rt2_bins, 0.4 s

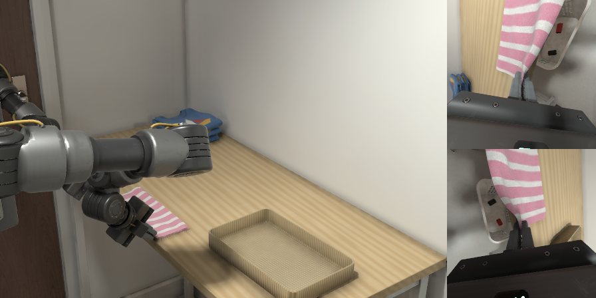R 501 -84 24, 69 14 -71, 72 -11 69, 4. L 541 157 23, 65 -24 -72, -72 11 -69, 4. Base. Camera -308 -1212 867, 63 66 -41, 73 -69 0

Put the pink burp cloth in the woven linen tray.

0 137 126 155 129 133 128 240 136 127 155 129 133 127 241 128 128 128
